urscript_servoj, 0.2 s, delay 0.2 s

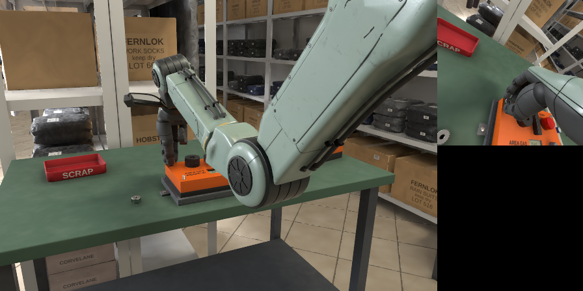R joints -12 31 85 -15 -83 22, 757 106 76, 0 -1 -100, 97 -23 0, 10, tips 18 44 148, 31 72 150, 7 74 149, -13 52 68. Torso joints 661. Base. Camera -110 280 367, 90 -32 -28, -34 -94 0
servoj([-0.2090, 0.5465, 1.4855, -0.2697, -1.4406, 0.3893])
rq_move(232)
set_thumb([0.018, 0.044, 0.148])
set_index([0.031, 0.072, 0.150])
set_middle([0.007, 0.074, 0.149])
set_ring([-0.013, 0.052, 0.068])
set_torso([0.661])
set_base([0.000, 0.000, 0.0000])

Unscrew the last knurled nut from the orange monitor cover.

servoj([-0.1964, 0.5448, 1.4885, -0.2308, -1.4289, 0.3438])
rq_move(234)
set_thumb([0.018, 0.042, 0.148])
set_index([0.031, 0.073, 0.150])
set_middle([0.007, 0.075, 0.149])
